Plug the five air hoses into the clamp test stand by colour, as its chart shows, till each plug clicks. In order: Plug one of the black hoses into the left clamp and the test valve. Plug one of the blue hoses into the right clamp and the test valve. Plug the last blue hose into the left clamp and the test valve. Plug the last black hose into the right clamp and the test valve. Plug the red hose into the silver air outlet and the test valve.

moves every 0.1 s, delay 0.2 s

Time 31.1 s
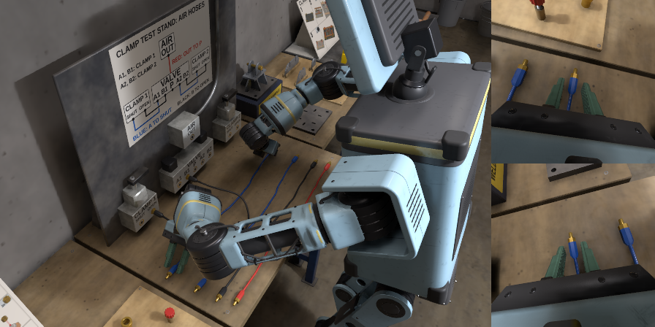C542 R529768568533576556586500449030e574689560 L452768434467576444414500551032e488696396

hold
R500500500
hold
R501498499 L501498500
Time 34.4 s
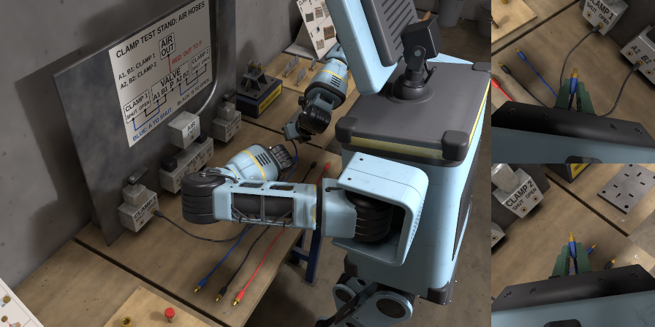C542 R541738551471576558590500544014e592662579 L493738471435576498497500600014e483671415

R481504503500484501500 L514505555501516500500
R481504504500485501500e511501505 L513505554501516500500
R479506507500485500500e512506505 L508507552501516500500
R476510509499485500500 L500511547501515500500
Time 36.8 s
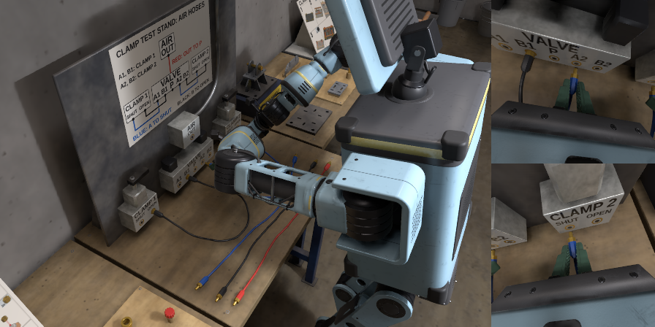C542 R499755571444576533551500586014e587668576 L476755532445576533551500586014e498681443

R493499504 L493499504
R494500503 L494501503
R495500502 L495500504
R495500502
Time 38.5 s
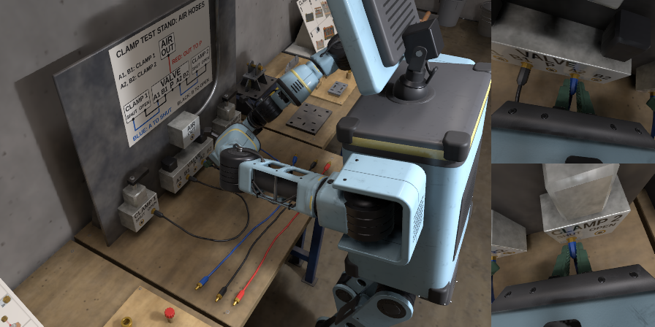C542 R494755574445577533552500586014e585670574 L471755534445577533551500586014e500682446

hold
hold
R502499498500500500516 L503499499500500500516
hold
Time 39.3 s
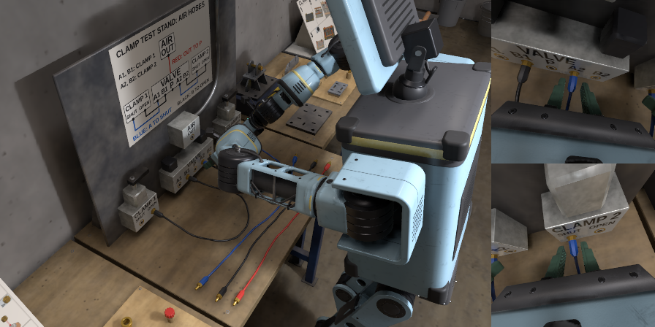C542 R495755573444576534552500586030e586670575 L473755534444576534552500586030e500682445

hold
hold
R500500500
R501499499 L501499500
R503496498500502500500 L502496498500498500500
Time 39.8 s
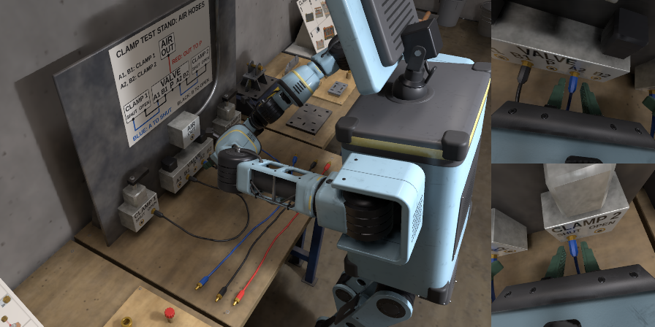C542 R495755573444576534552500586030e586670575 L472755534444576534552500586030e500682445

R506491497500504500500 L504491495500496500500
R509487496500507500500 L507487492500493500500
R512486495500510500500 L508486486500490500500
R516487494500512499500 L507487478499487500500
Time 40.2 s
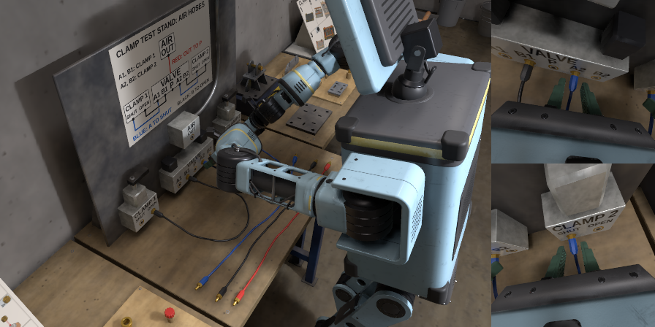C542 R496753572445576535554500584030e587669576 L473753533443576532549500587030e499681444

R518489494500514499504 L503489470499484500504
R518492494500516500500 L500493464499482499500e490492489
R518496495500517500497 L498497460499482499500
R519498495500517499500 L497497458499481500497
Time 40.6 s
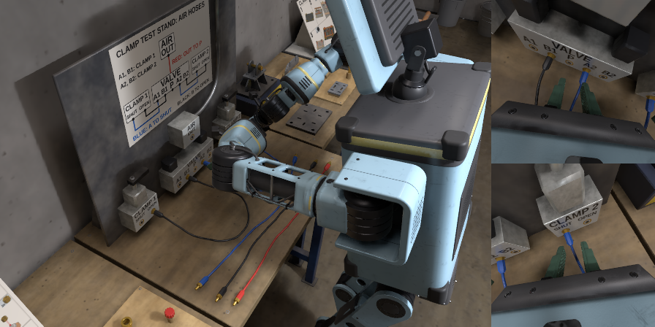C542 R503748570452576544568500573034e588667576 L476747524438576521532500595030e496678442

R519498494500516499500 L497498458499481500500
R519498494500516499500 L497498458499481499500
R519498494500516499500e494500496 L498498458500481499500
R519498494499517499500 L498498458500481500500
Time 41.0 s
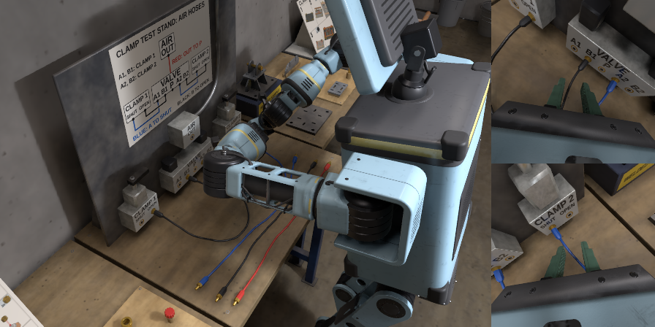C542 R511746568465576554584500554031e587668576 L475746506436577503505500600031e491676435

R519498494499517499505 L498499458499481500500
R520500493500517499500 L498500458499481499505
R519499494500516500500 L499500459499481499503
R519500493500516500500 L499501459499481500500
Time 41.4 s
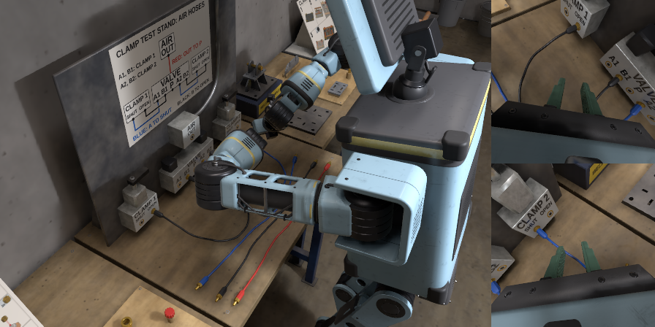C542 R520745565480577560595500532036e585669574 L475745488438577486477499597031e488677426

R520502493500517499500 L499502459499481500500e493501479
R519503493500517499500 L499502459500482500500e493494480
R519503493500517500503 L500503459500482500500e493487482
R519503493500516500500 L500503460500481499500e494486483
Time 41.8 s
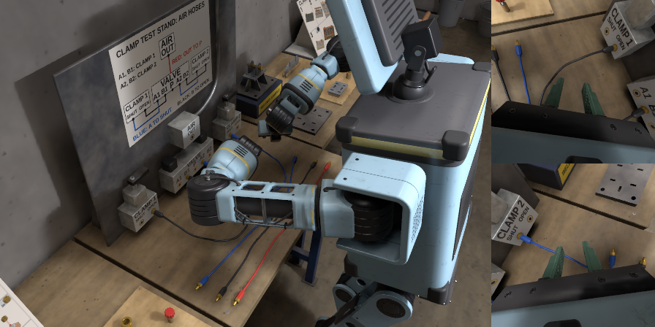C542 R528746562495577563600500507036e584671573 L474746470445577469451500587036e484678417

R520505493499516499496 L500505459499481499500e494493479
R519504493499516499500e498504499 L500504460499481499500e495493478
R520504492500517500500e496498498 L500504460500481499500e496492477
R519503492500517500500e496494498 L500502461500481500500e497495473
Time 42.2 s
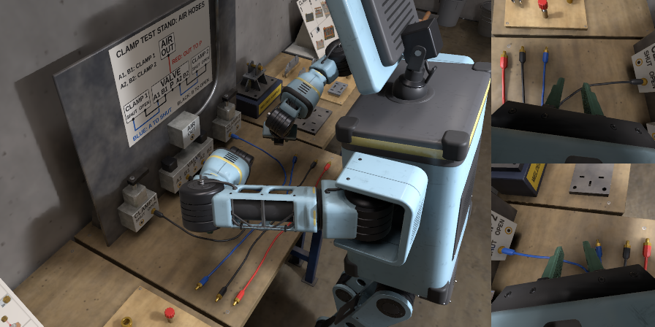C542 R536747559511578562598500483035e583675573 L474747452456578455429500570034e482674408

R518504492499515499500e497497499 L501504463500483500505e499501473
R516503493500513500500e499499500 L501504467500485500500
R512501495500511500500e498496500 L500502474500488499500
R508501496500507500500e498495499 L500501484500492499497
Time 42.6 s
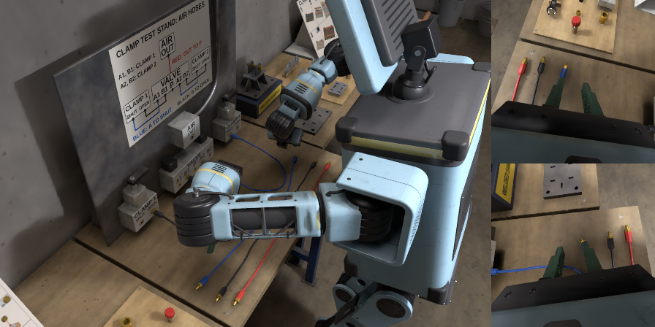C542 R545749556525578557591500460035e582674572 L475749435470578446412499548034e480672397

R504501498500504500500e498496499 L500500492499496500500
L500500497
R501501500
L500500500
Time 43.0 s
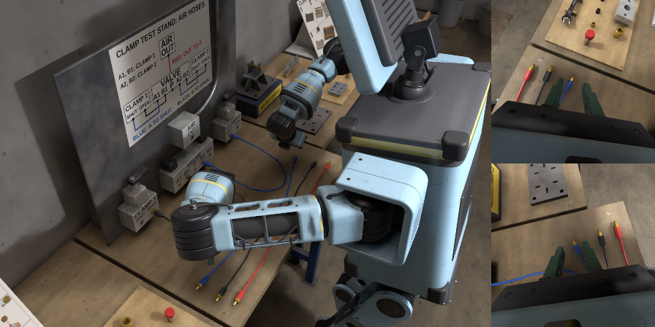C542 R549749554531578554586501449035e581672572 L475749427477578442407500536036e481672390

hold
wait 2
R500503501500498500500 L500503500500502500500
R501506501500495500503 L500506499501505500503
R502512501499491500500 L500511498501510500500
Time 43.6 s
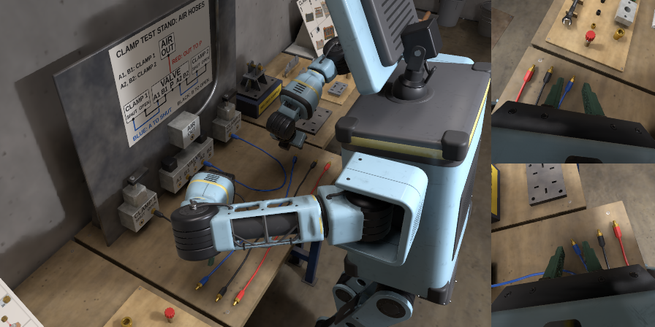C542 R549750554532578554586500449035e581672572 L475750427477578442407500536036e481672390

R502516501499488500496 L500515498500513500493
R502519501500486500500 L501519498500514500500
R502519502500486500493 L501520498500514500500
R502519502500490500500 L500520498500510500500
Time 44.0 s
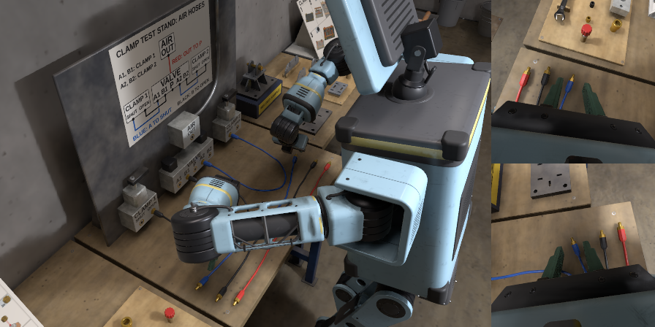C542 R549754554525579557591500460038e582674572 L475754426470578446412500548032e481674389

R501519502500495501500 L499519499500506500500
R500518501500498501500 L499518498500503500500
R500516501500499500500 L499516499501501500503
R501512501500500500503 L499512499
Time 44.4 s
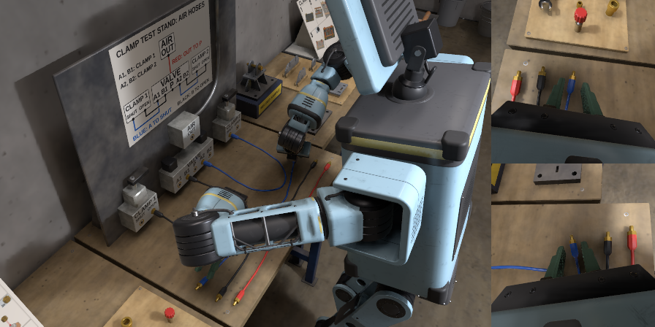C542 R550763555516578560596500474031e583678572 L475763426462578450421500561032e482678390

R500508501500500500500 L500508499500500500495
hold
R500501500500500500496 L500501500
hold
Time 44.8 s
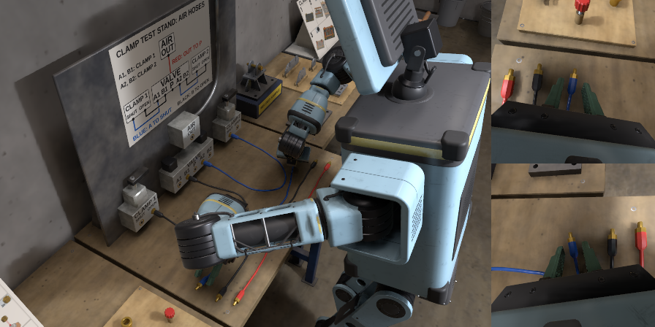C542 R550768556516578560597500474034e582681571 L474768425462578451421500562032e482681390

R500500500500500500470 L500500500500500500471
hold
hold
hold
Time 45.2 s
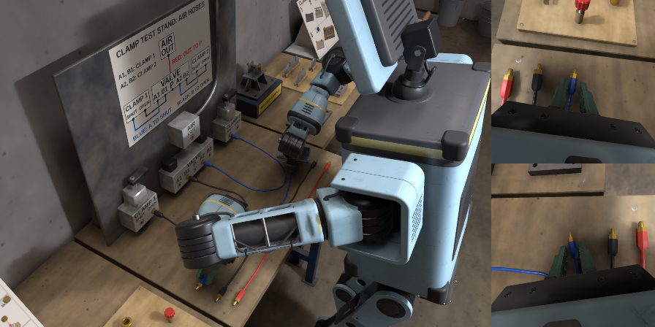C542 R550768556516578560597500474016e582681570 L474769425462578451421500562015e482681390

R501497499 L501497500
R502492499e499492502 L502491500
R502483498 L503483499e498488497
R503475495 L505476499
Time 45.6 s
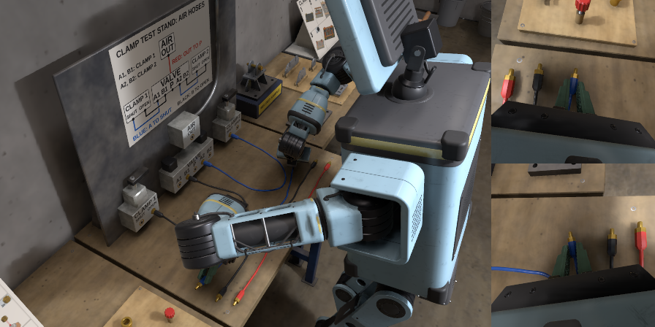C542 R550768555516578560597500474014e582681571 L475768425462578451421500562014e482681390

R503474495 L505474499
R504481497 L504481499
R502489498 L503488499
R500495500
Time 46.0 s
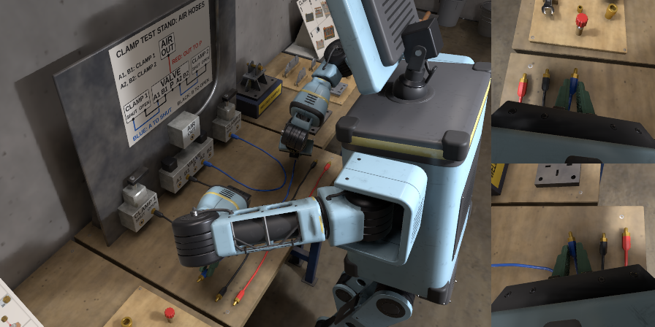C542 R552758554516578560597500474014e583675572 L477758425462578451421500562014e481675388

R500499500
hold
hold
R497496500500498500500 L498496503500502500500
R493492500500495500500 L497491506500505500500
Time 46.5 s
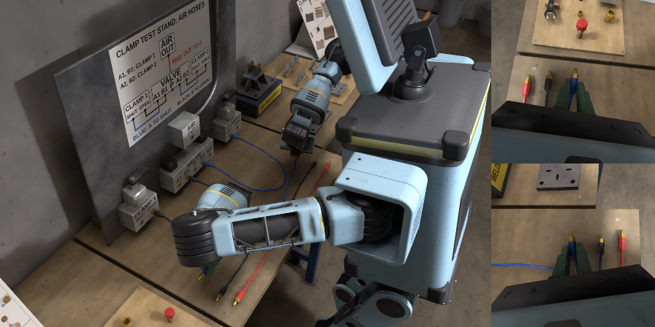C542 R552756554516578560597500474014e584673573 L477756425462578451421500562014e481674387

R487485499500491500500 L494484511500509500500
R482479498500488500500 L492479515500512500500
R476476495500485501500 L490477517501515500500
R473478490500483500500 L489478517501517500500
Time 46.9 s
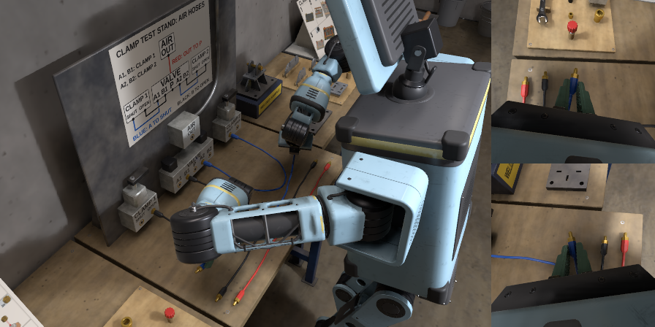C542 R548751553510578561599500484014e583671573 L475751428457578455428500569014e481672387

R471483483500483500500 L487482514500519501500e499482497
R469487477500483500500 L487487511500519500500
R468490473500484501500 L487491508500518500500
R467492470500484501500e477493481 L487492507501519500500
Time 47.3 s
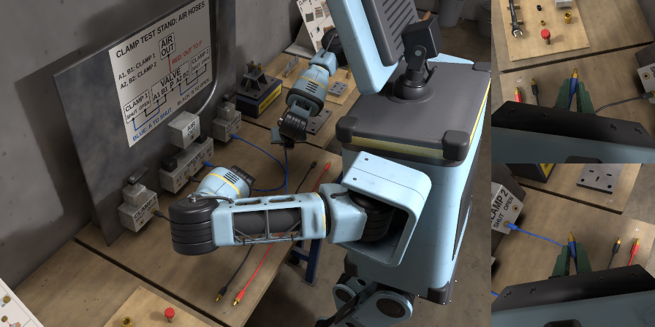C542 R536743547495578562600500508014e579664571 L470742435446578468448500586014e480664387

R468493470500484500500e477493480 L488493508501519500500
R468493470500484500500e479494481 L489494508501518500500
R467496469499484501500e481497480 L488496508500518500500
R465498469499484501500 L487497510500519501500e503498484
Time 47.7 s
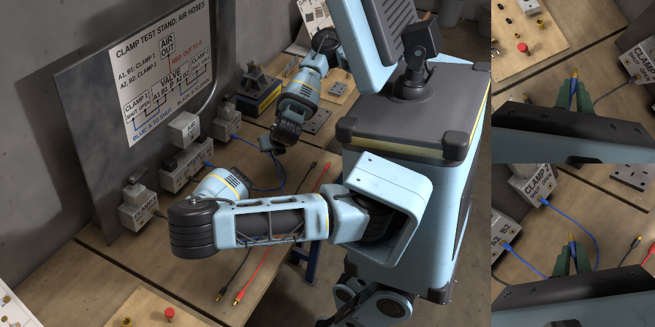C542 R522739535480578559595500532014e569661562 L465739438440578484474500597014e481660382

R463502469500483500500 L487501511501519501500e504505483
R461507469500483500500 L487507512501519500500e503507486
R459509470500484501500 L486509514501519500500
R457512470499484501500 L486511516501518500500
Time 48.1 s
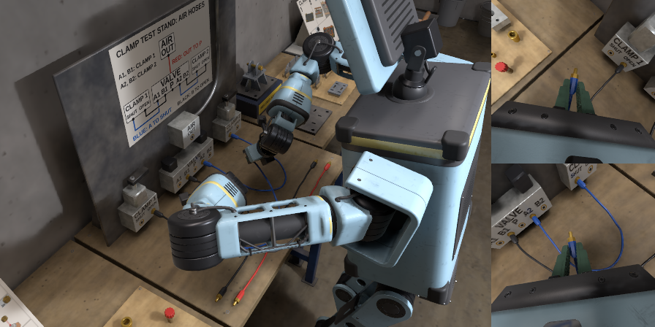C542 R507739521466578553584500554014e561661553 L459739442438578501502500600014e482659375

R457512470499484501500 L486512516501518500500e502509494
R457513469500483500500 L486512516500519500500e502512493
R458513471500484500500 L486513515500518500500e501508497
R460515475499486501500 L485514515501516500500
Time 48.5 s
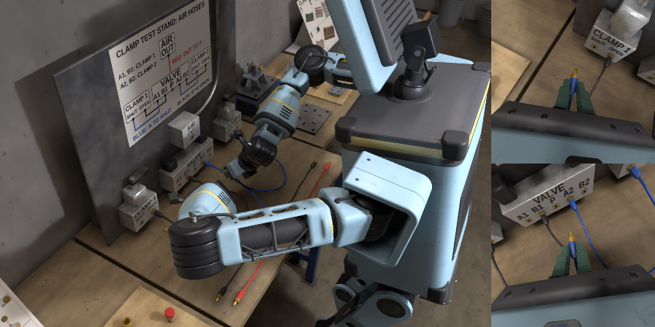C542 R488744508455578543569500572014e554665542 L453744449440578518529500596014e483662372

R464515485499489501500 L483514516501512500500
R468517494500492501500 L482516515500509500500
R472515503500495501500 L481514514500505500500
R478512509 L481512512501502500500
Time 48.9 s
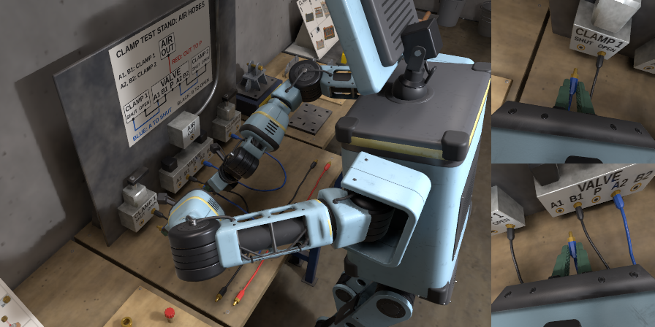C542 R472750499448578534554500584014e549671530 L446750456446578530549500587014e483665373

R484508510 L485508510
R488505508 L488505508
R492502505 L492501505
R495501503 L496500503
